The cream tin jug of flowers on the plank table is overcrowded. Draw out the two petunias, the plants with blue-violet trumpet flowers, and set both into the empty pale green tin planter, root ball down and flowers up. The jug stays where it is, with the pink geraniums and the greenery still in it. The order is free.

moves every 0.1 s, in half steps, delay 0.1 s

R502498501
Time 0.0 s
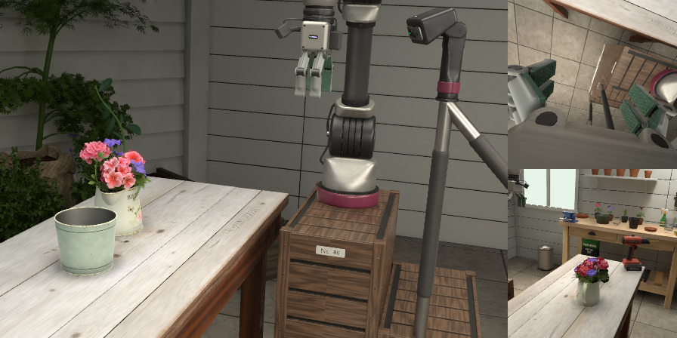C514 R534544578501600500529499596112

R492500507499498502500
R476504517500496504495
R453510530500492504500
R435516541499488506496
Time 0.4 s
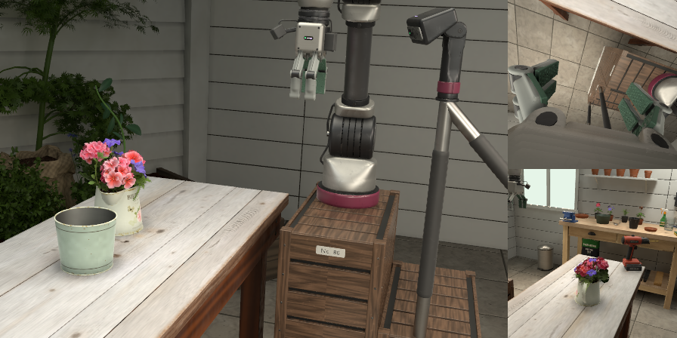C514 R530545580499600500527500596107

R421520550499486511500
R415520554501486512497
R412520554501486512500
R411522552501486512497
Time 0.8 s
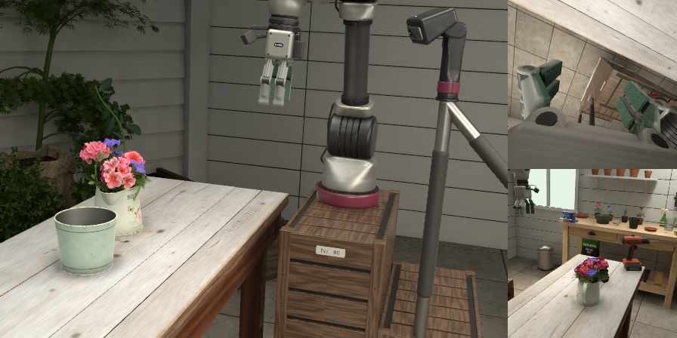C514 R512550591493600499517502599100

R413522553500484513500
R413522553500484513496
R412520554498486513500
R410520554501486512497
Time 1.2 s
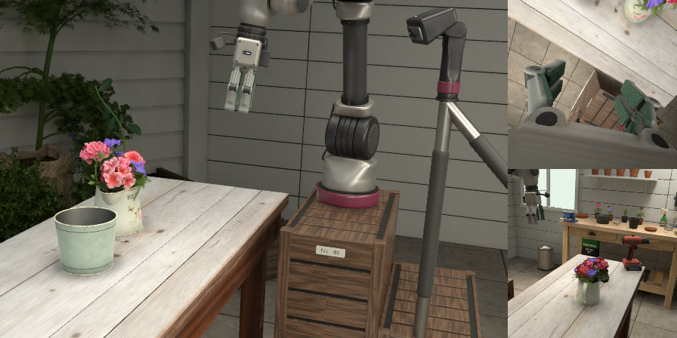C514 R492555602486599498505503600093

R413520553501484512500
R411522552501484512496
R412520554500486513500
R413520553500486513497
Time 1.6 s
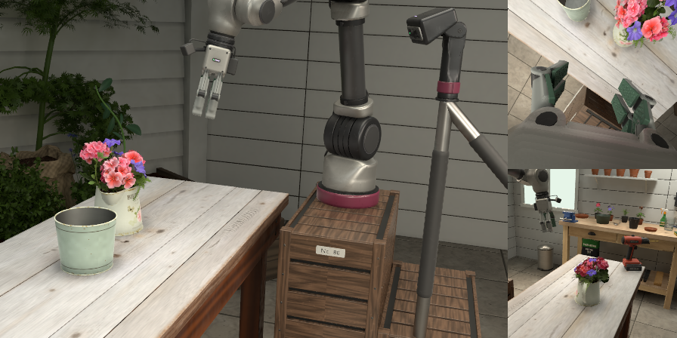C514 R473560614479598495493504600085

R413522553500486513500
R410522554501486512496
R410520554501484512500
R411522552501484512497
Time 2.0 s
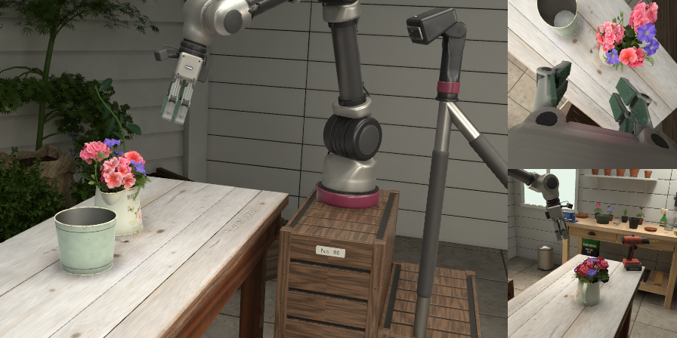C514 R453566625473596492482503598078

R411522552500486513500
R410520554500486513497
R416518552499486511500
R420518547500486509500
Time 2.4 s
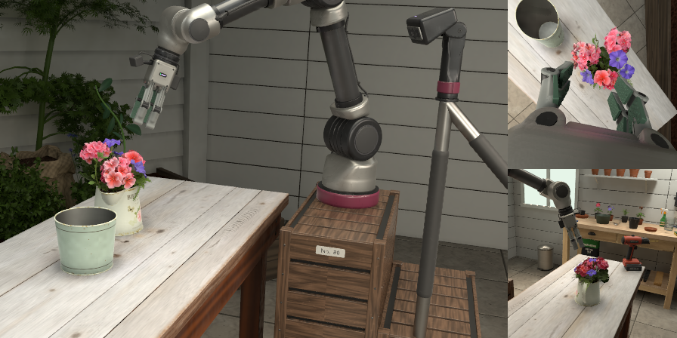C514 R434571637466593488470502596072

R434514538500490509500
R455510527501494507500
R478504513500496504500
R493500505
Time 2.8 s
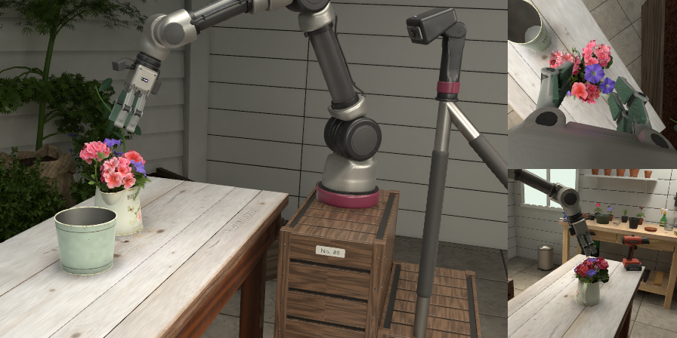C514 R421574644463592485464501593072

R500496500501500503500
hold
R503496499500500500492
R498506499
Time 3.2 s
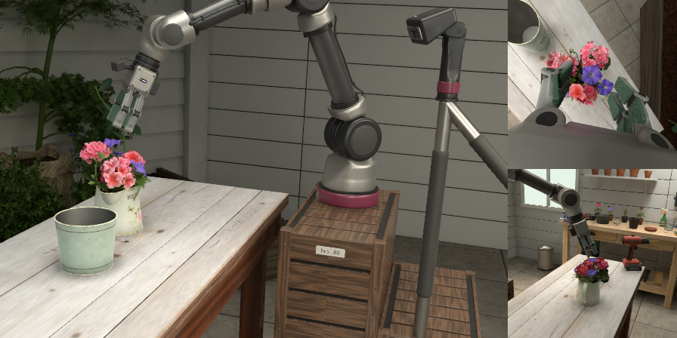C514 R421575644462591485463500593072

R490522497499500502484
R485534495
R485538495500500500483
R487534494
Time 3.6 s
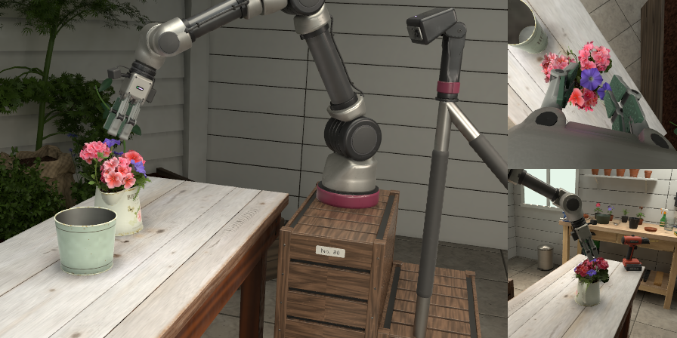C514 R418580643462591485463500593054

R491526496
R493518496
R495514497
R498508499
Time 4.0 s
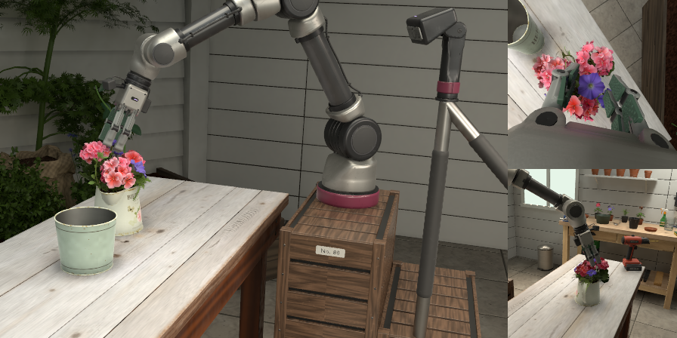C514 R415586642462591485463500593054

hold
hold
R502496501500498500485
hold
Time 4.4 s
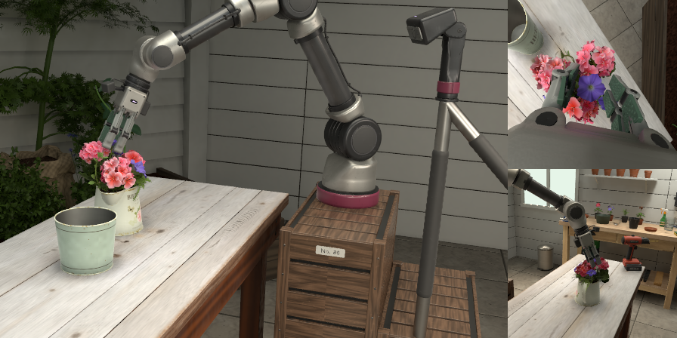C514 R415587642462591485463500593054

hold
hold
hold
hold
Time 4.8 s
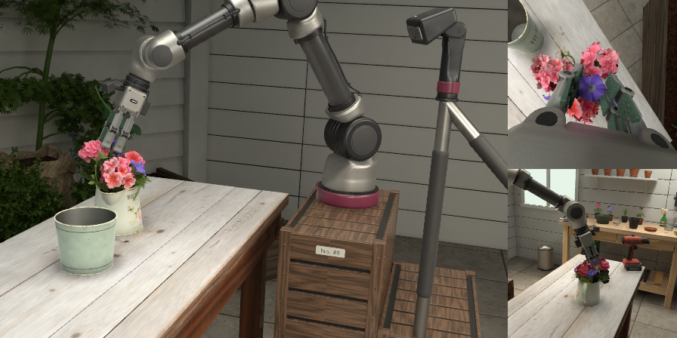C514 R415587642462591484462500593041

R503498499500500500497
R503498499500500500497
hold
hold
R495490506496512496500
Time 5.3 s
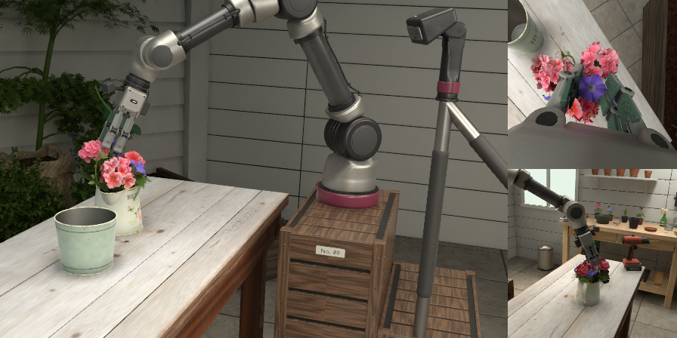C514 R415587642462591485462500593041

R488482514491522491500
R487478518489518490500
R487476516491508491500
R490474515492498494500
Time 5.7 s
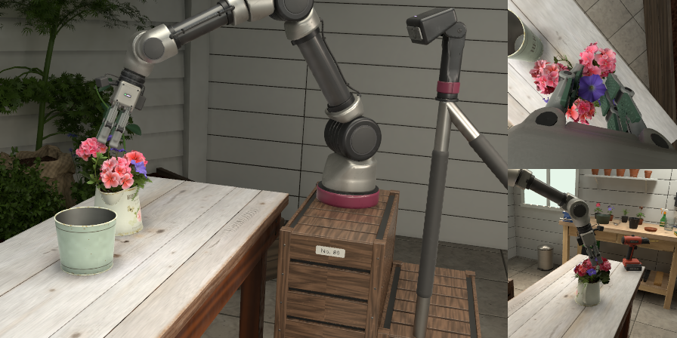C514 R412585645466593483474508596041

R494468513493490496500
R498466508495486497500
R501468503496482500500
R504470502496482503500
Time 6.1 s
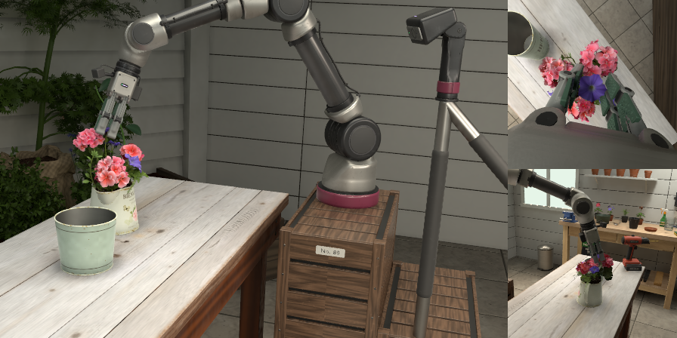C514 R411579647470593477466513593041

R504468504497484501500
R504476502497490501500
hold
hold
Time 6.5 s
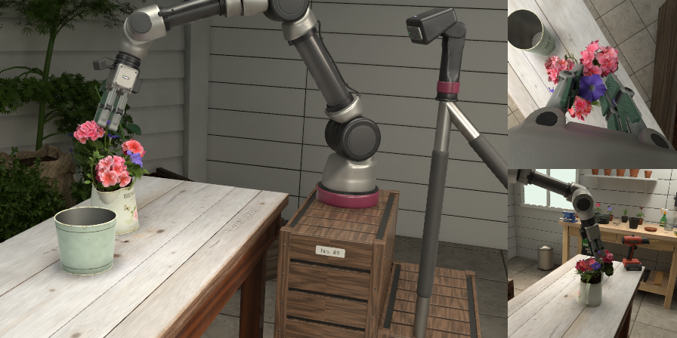C514 R411575647471592473457513589041

hold
hold
R504494502
R505494503
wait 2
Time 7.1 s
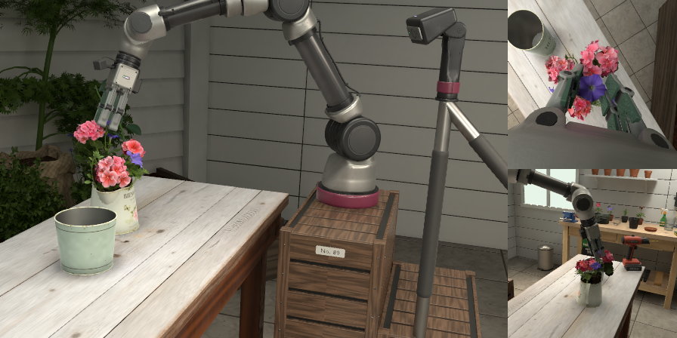C514 R411575647471592472457514589041

hold
R500496496504506496500
R496498489510512494500
R493502483512514495500
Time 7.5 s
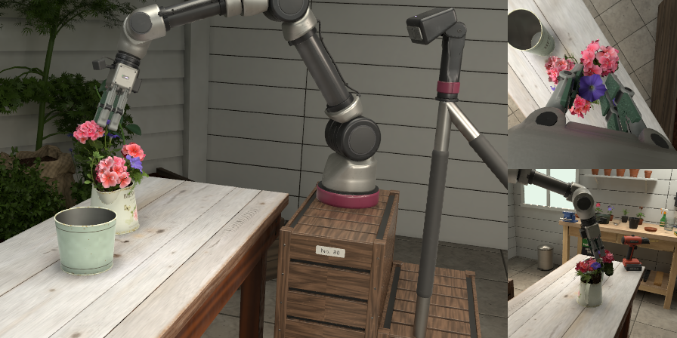C514 R411575646473593476460512591041

R493500483512516495500
R496500480515518496500
R497494474518520500500
R500484482513514502500
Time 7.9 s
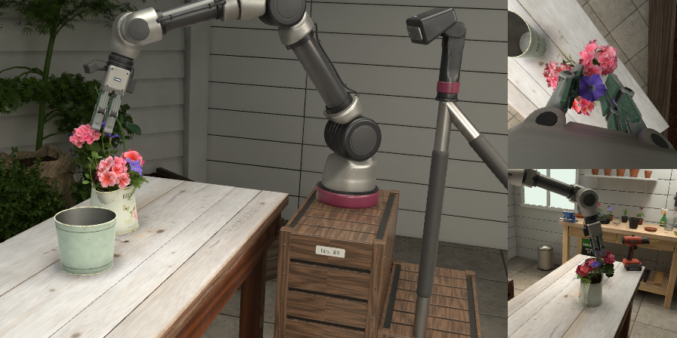C514 R409576642474596490472503596041

R498476495502504501500
R500478504498500499500
hold
hold
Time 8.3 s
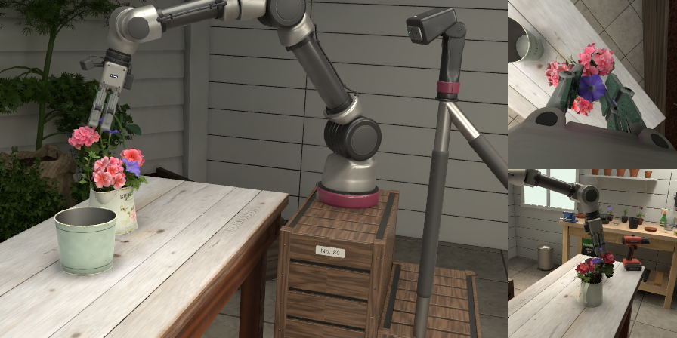C514 R408573641474596493476500597041

R505488503498492504500
R508480506495484506500
R511476510492482507500
R513478511495484506500
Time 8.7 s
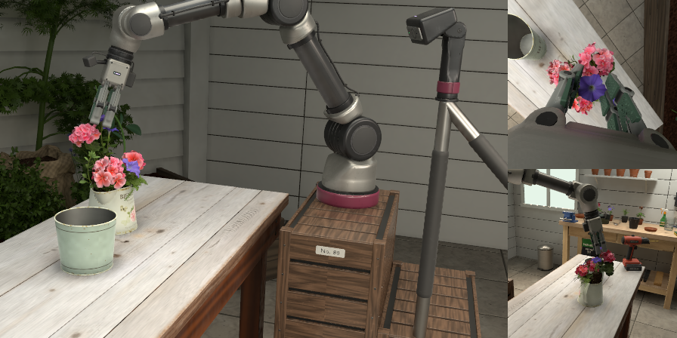C514 R409571642472595489469502595041

R516474508496490509500
R517474506496498512500
R514474503498514513500
R510480498502530510500
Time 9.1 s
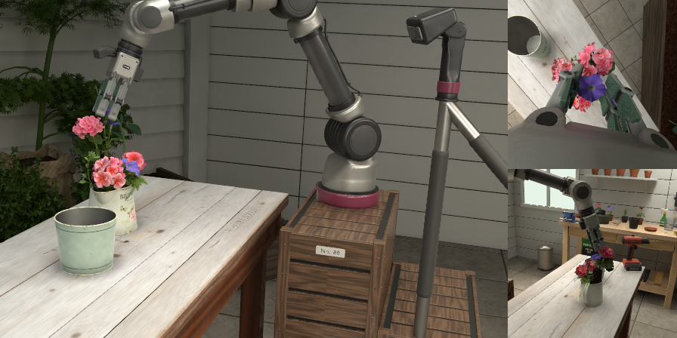C514 R412567643465592484465503593041

R506484496504536506500
R501486498503532504500
R500490500500520500500
hold
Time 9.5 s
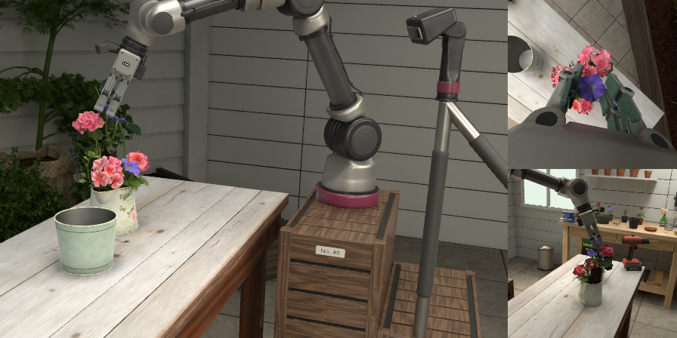C514 R412564643459591495487500599041

R504494500500488500500
R506496501500472500500
R507496504499464502500
R507496504499462502500
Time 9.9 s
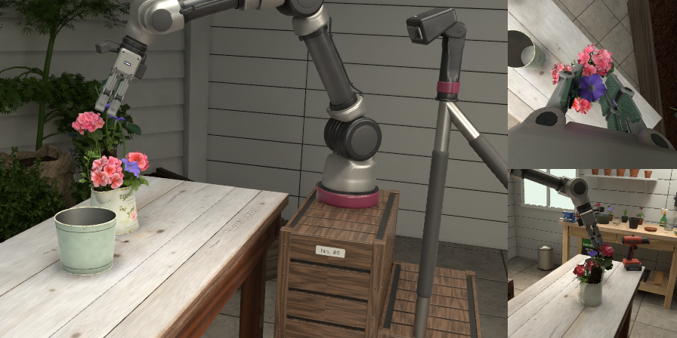C514 R413564643461591490475500597041

R506494501500464500500
R506494501501466498500
R504496502500478500500
hold
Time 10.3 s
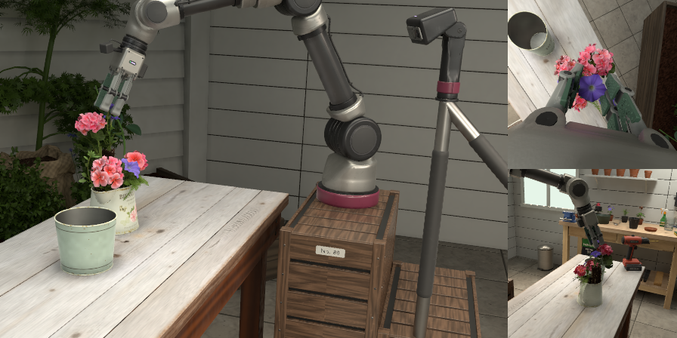C514 R413564643465591480451501587041

R503496499
hold
R505496503500498500500
R511498510496486503500
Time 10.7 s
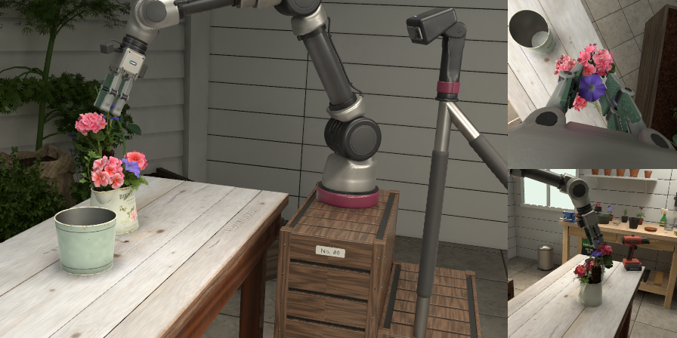C514 R413564643465591479450500587041

R519500516492474507500
R520500519491470509500
R517498515494470508500
R509498509498480504500
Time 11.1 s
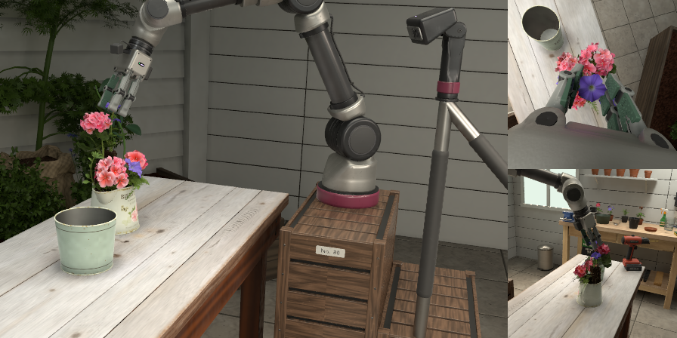C514 R416565646465588468435502576041

hold
R503496499500500500500
hold
hold
hold
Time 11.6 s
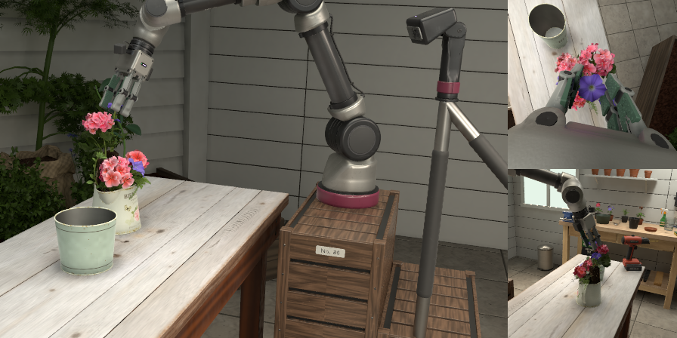C514 R417565646466587465431502572041

R502496501
R499498502499508497500
R496498504499522493500
R494500504498532490500
R492500503498536490500
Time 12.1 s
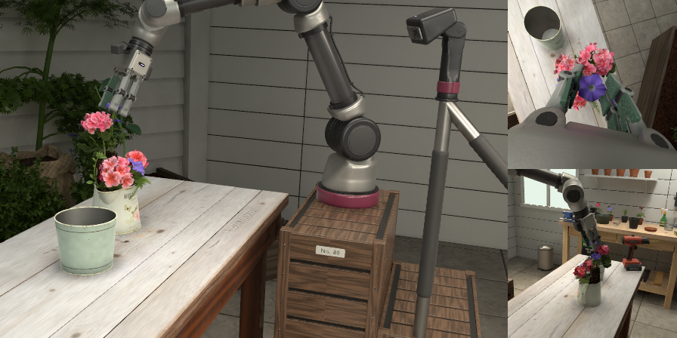C514 R416565647466588468439505579041

R489498504498536490500
R487496503498534490500
R487496503499532488500
R487496503499532488500
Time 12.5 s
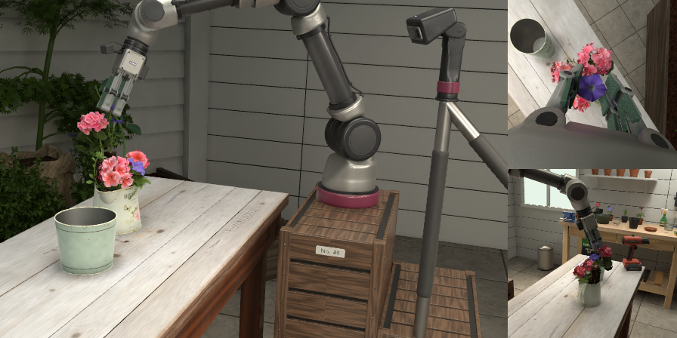C514 R413565648466591476462510592041

R487496503500534491500
R490492502500536491500
R493486501501530494500
R496482500501518498500
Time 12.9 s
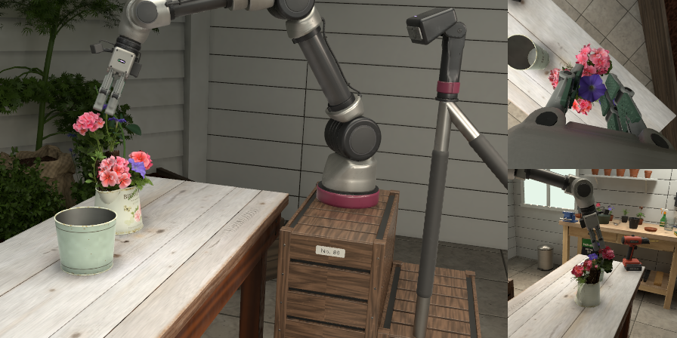C514 R410565648468594485488511599041

R499482502500510500500
hold
hold
hold
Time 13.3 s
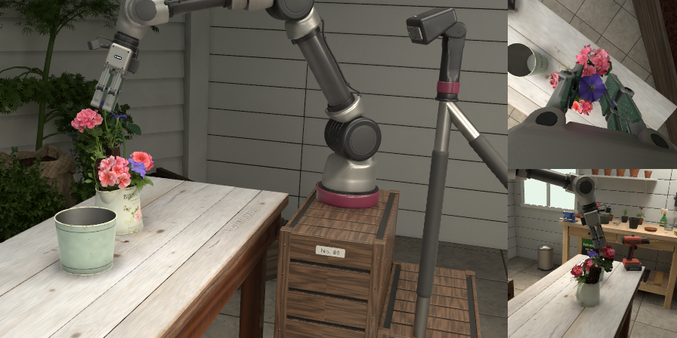C514 R409563648468594488494511599041

R523502498498500513500
R542506496499502524500
R550506498500506527500
R545508496502508523500
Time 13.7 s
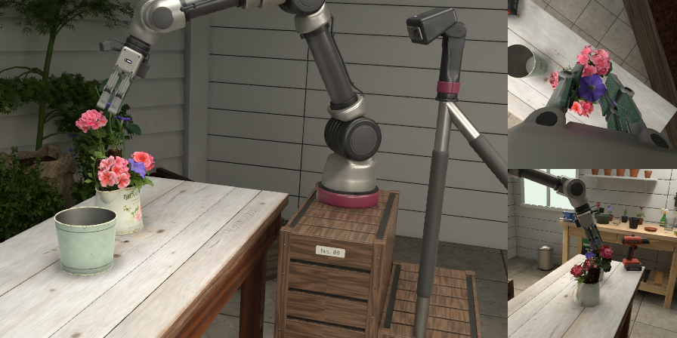C514 R414564648458590488494510599041

R530502493501512516500
R518496491498516508500
R509494496498512504500
hold
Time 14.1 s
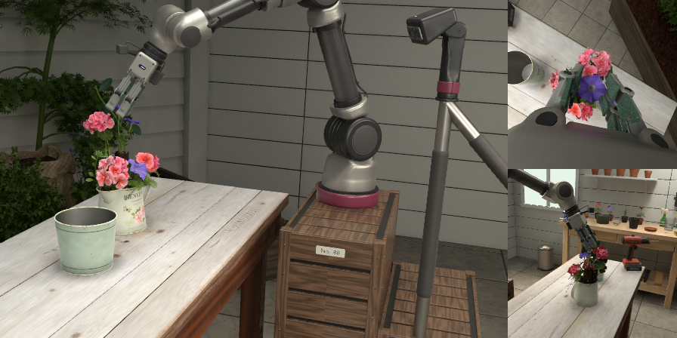C514 R420565647448585494503509600041

R503496499
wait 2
R507490504496500503500
R511484505495498506500
R506484505497484505500
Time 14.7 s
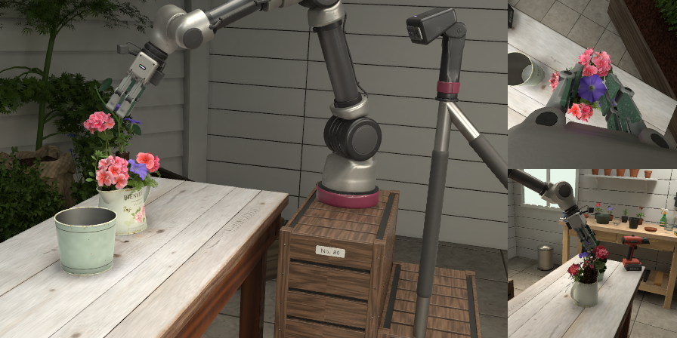C514 R420565647447585494503509600041

R499492502502470501500
R495496502504466497500
R493496501506464496500
R492498498506464496500
